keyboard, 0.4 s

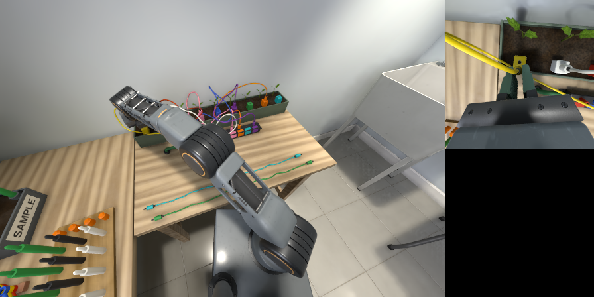R -358 450 483, -29 86 41, 82 1 57, 13. Base. Head 1 53. Camera 603, 0 80 60, 100 0 0

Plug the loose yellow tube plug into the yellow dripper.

> a4 f14 w5 j1 x13
